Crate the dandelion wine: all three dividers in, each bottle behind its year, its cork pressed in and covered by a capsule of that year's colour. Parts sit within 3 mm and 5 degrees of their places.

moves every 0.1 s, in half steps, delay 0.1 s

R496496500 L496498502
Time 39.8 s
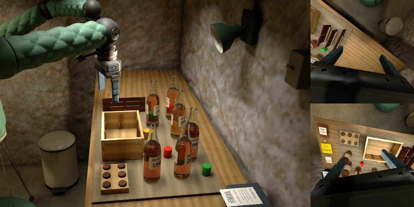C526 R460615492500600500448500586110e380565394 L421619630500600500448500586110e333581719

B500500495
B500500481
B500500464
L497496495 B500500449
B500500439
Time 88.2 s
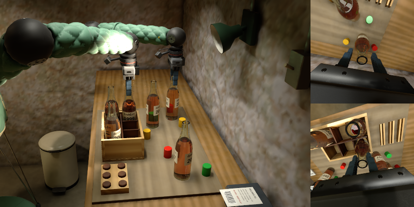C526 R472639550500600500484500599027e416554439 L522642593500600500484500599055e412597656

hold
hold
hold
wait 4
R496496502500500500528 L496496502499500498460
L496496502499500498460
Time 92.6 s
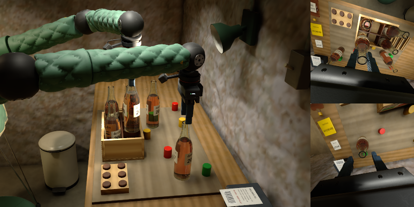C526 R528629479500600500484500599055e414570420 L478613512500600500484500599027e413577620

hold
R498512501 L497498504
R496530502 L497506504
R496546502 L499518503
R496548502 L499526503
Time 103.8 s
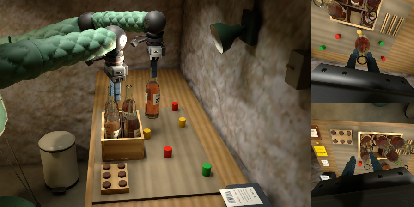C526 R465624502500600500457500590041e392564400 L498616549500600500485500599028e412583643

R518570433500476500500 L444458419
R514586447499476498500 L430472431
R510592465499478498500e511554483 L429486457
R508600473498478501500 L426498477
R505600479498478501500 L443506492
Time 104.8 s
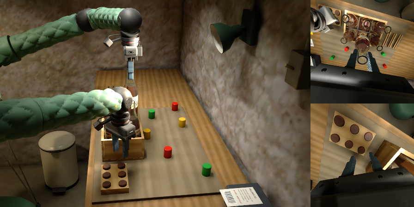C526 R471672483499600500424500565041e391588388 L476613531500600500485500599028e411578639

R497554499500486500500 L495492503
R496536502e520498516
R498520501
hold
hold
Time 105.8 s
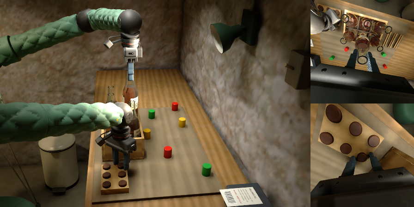C526 R471684483500600500419500559041e394587391 L476615531500600500485500599028e411579639

R496496502 L496542502e511526494
L496558502e512538498
L496568502e516546496
L496568502e516548496
L496556502e513542495
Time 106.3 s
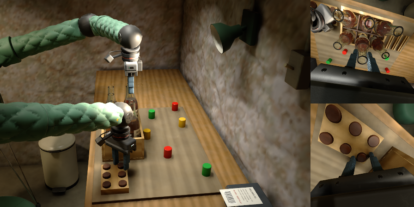C526 R471684483500600500419500559041e394587391 L476629531500600500485500599028e413585641

L496546502e511534492
L496524502e507522492
L496510502e506516490
L496500502
hold
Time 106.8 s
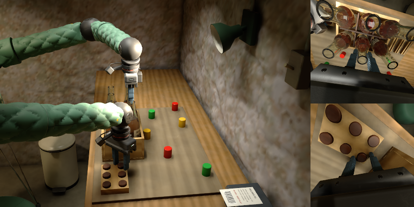C526 R471684483500600500419500559041e394587391 L476639531500600500485500599028e414590642

hold
hold
R498496501499500498460 L496498502500500500519
hold
hold
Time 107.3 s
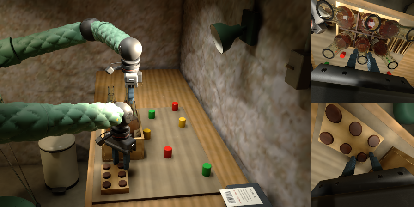C526 R471684483500600500419500559041e394587391 L476639531500600500485500599028e414590642

hold
hold
L498498501
R498486501 L498488501
R498468501 L496470502
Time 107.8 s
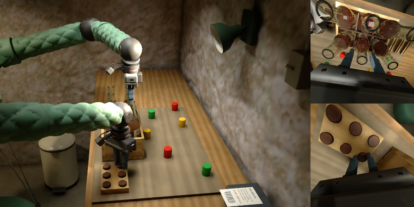C526 R471684483500600500419500559027e394587391 L476639531500600500485500599047e414590642

R496444502 L499458503
R496420505 L502456504
R496404509 L516470509
R499394514e499472510 L537488518
R500390521 L559512529
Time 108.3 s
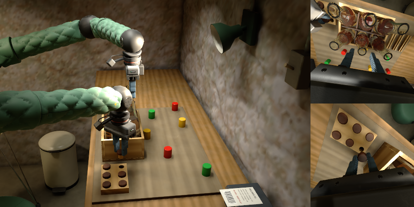C526 R471666484501600500419501559027e391582390 L479632532500600500485500599047e413587641

R499392528 L574530539
R499394535 L579542548
R497394540e513458532 L576550556
R495396549 L572556561
R494404556 L567556559
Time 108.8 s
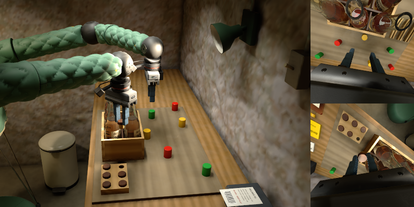C526 R471639492500600499419501559027e390571394 L498642543500600500485500599047e416594640

R493410567 L566558562
R491424580 L566560562
R493442592e543458570 L566560562
R497458602 L567558559
R501474606 L567558559
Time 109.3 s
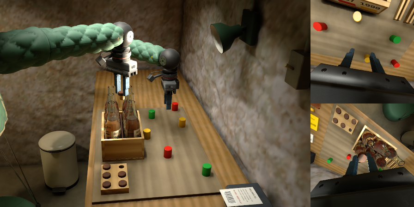C526 R470620512500600499419501559027e394557408 L516658559500600500485500599047e418604640

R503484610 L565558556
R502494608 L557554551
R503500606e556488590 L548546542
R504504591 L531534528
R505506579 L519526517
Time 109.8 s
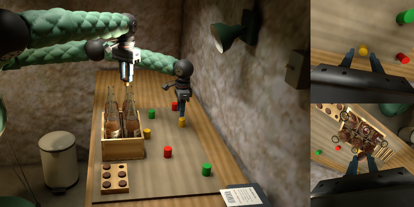C526 R471618539500600499419500559027e405547429 L532673572500600500485500599047e420614634

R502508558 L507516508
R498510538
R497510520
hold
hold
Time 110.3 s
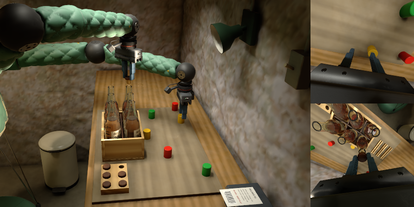C526 R472622550500600500419500559027e411546441 L534676573500600500485500599047e420617632

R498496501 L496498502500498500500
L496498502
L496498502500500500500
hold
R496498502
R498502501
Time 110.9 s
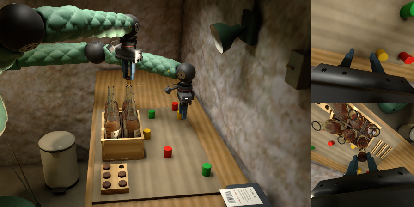C526 R473622550500600500419500559027e411546441 L534676573500600500485500599047e420617632

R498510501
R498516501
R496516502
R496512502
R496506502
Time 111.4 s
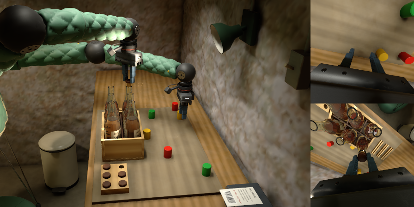C526 R473625550500600500419500559027e412547441 L534676573500600500485500599047e420617632

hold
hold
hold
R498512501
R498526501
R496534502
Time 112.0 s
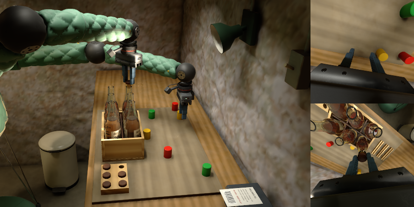C526 R473627550500600500419500559027e412547441 L534676573500600500485500599047e420617632

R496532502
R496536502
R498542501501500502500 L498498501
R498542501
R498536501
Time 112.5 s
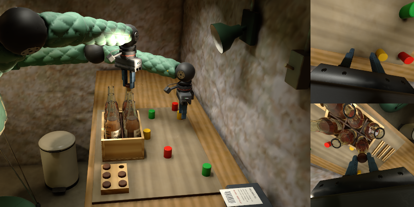C526 R472631550501600500419501559028e413549441 L534676573500600500485500599047e421617631

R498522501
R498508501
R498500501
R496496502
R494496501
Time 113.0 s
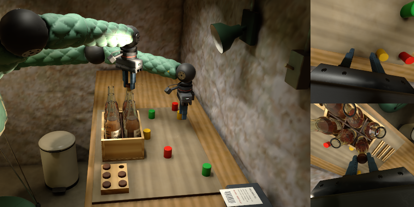C526 R473632550500600501419499559028e413549441 L534676573500600500485500599047e421617631

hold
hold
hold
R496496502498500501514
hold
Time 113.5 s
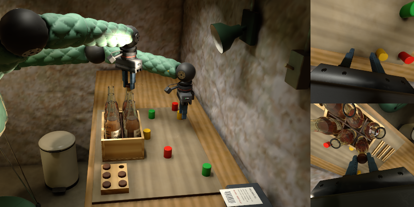C526 R473632550500600501419500559028e413549441 L534676573500600500485500599047e420617632

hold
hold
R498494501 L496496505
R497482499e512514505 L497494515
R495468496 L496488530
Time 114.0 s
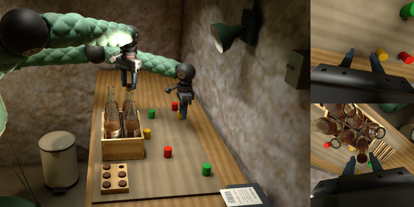C526 R473632550500600500419500559042e413548441 L534676573500600500485500599047e420617632

R487464475 L494486547
R478468451 L492484561
R468474424 L493492558
R463476404 L494498547
R459480392 L496508530
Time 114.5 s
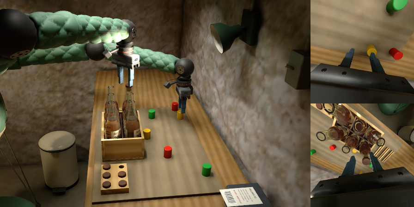C526 R468624538500600500419500559042e404549426 L533674586500600500485500599047e418616643

R458486393e457538409 L497510515
R455496392 L498510508
R456508394 L497502504
R461526400
R466546405
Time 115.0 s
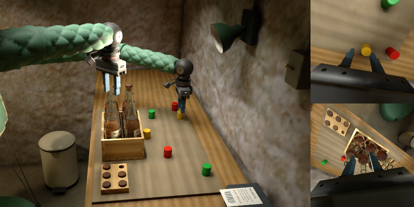C526 R459623513500600500419500559042e391557405 L533676589500600500485500599047e418617644

R475566416e476574436
R485584426e485578444
R497596440e497572461
R504600452
R507604458
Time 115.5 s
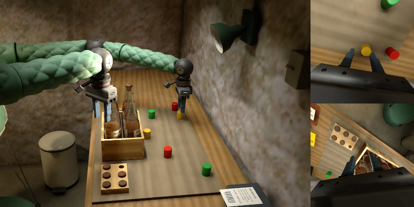C526 R454642491500600500419500559042e383575387 L533676589500600500485500599047e418617644

R508604464
R509604470
R510606476e522540499
R507590485
R504574491
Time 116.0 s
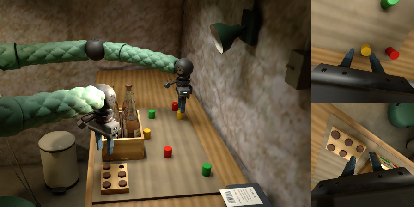C526 R457670482500600500419500559042e383587383 L533676589500600500485500599047e418617644

R501552497
R496534502
R496514502
hold
R498496501
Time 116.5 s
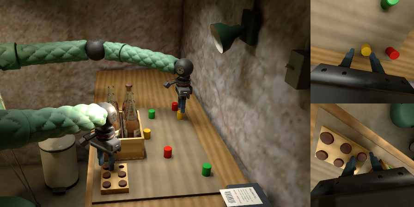C526 R457684481500600500419500559042e386590383 L533676589500600500485500599047e418617645

hold
hold
L496498509
L496502518
L495508521
L495516516
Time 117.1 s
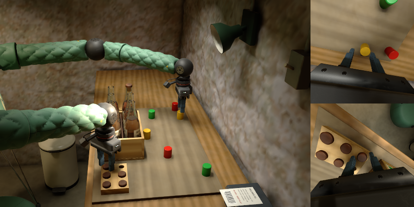C526 R458684481500600500419500559042e386590383 L533676590500600500485500599047e418617646

L496526509
L497536506e509526475
L496532502
L498522501
L496510502
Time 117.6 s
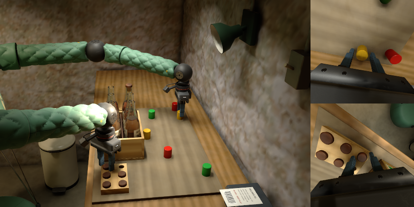C526 R458684481500600500419500559042e386590383 L533684592500600500485500599047e417620647

L496502502
hold
hold
L496496502500500500484
hold
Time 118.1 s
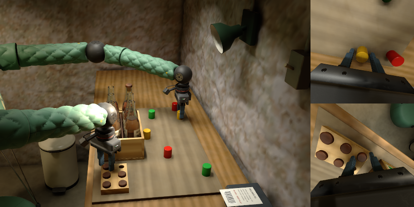C526 R458684481500600500419500559042e386590383 L533686592500600500485500599047e417621647

hold
hold
L496488500
L492470498
L481448490
L465430478
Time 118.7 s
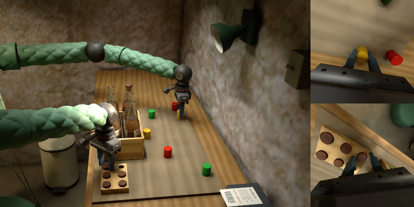C526 R458684481500600500419500559042e386590383 L533684592500600500485500599033e417620647

L450420466
L439416460
L436416458
L435420456
R498498501 L435418456
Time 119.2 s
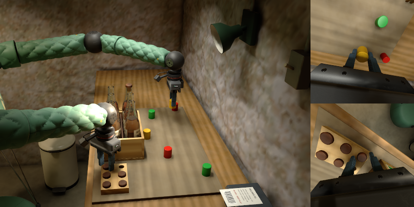C526 R457683481500600500419500559042e386590383 L520665584501600500485500599033e414609655

L434420459
L435418456
L433418457e493458492
L432416455
L433420457
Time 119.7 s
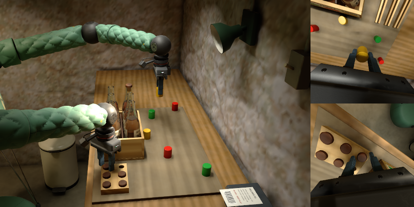C526 R458684481500600500419500559042e386590383 L502642571501600500485500599033e410594659

L432420455
L432424455
L428430452
L425438450
L429454454
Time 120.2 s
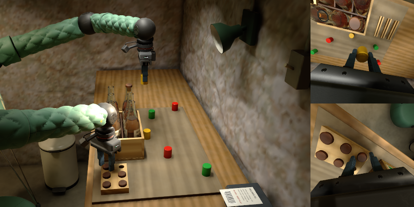C526 R458684481500600500419500559042e386590383 L487625560500600500485500599033e408585658

L438472461e500484484
L451492470
L470508482
L485512493
hold
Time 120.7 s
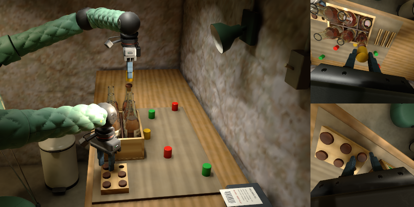C526 R457684481500600500419500559042e386590384 L473620550500600500485500599033e406580657

hold
hold
L496500500
L496506500
L496512502
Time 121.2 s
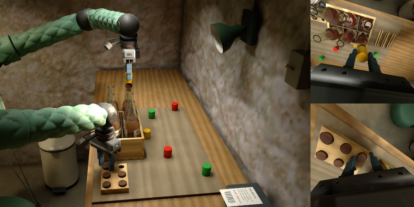C526 R457684481500600500419500559042e386590383 L472621550500600500485500599033e406581657

L497516504
L496522502
L496526502
L498530501
L498532501
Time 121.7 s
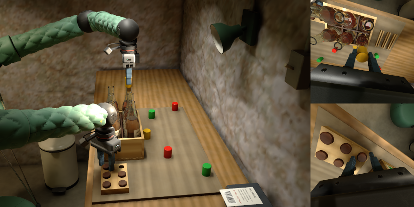C526 R458684481500600500419500559042e386590383 L472627550500600500485500599033e407585658

L496528502
L496520502
hold
hold
hold
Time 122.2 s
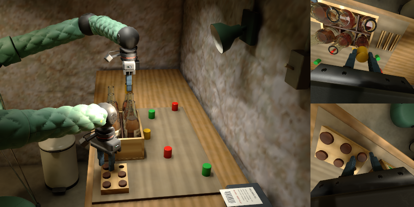C526 R458684481500600500419500559042e386590383 L472633550500600500485500599033e408587659

R498496501500500500460 L496498502500500500514
hold
hold
hold
R496494502 L498492501
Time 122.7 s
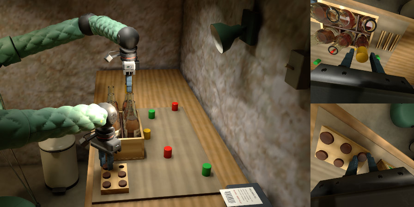C526 R458684481500600500419500559027e386590383 L472633550500600500485500599047e408588659

R496476502 L498478501
R498454501 L499460503
R504426507e501484506 L503454510
R509406513e505472513 L512460521
R513392520e512462521 L529480541e498500501
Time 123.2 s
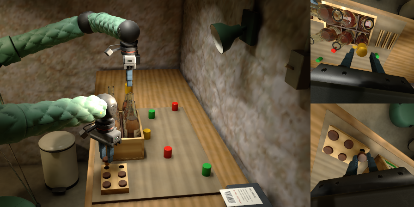C526 R459671482500600500419500559027e384587383 L474626551500600500485500599047e407584659

R518384524e514456526 L543500558
R520388528 L553524571
R522386531 L560538577
R520388537 L561548578
R520392541 L557552576
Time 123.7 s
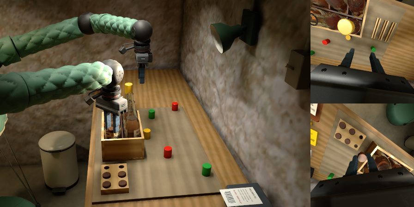C526 R464644488500600500419500559027e385576388 L487631567500600500485500599047e406588664

R521400555e533444557 L557552576
R523408567e544446567 L557554576
R524428585 L557556576
R526446598 L556558574
R524466606 L555558572
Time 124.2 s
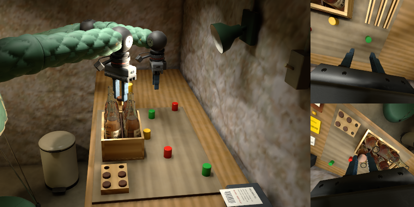C526 R470622505500600500419500559027e392560403 L502646586499600500485500599047e406597669

R520480603 L554558571
R516494592e556482581 L554560571
R512502576 L554560571
R507510551 L553560569
R503510530 L549556564
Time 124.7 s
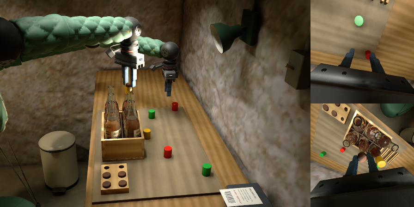C526 R475620529500600500419500559027e403551423 L517662605499600500485500599047e408607670

R499508514 L541552555
L533542544
L520534528
L510524518499498498500
L502512508
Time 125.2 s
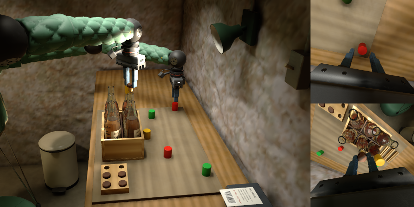C526 R476622531500600500419500559027e405550426 L527675616500600500485500599047e410615667

hold
hold
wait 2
R497500499
R496504500
R496512500
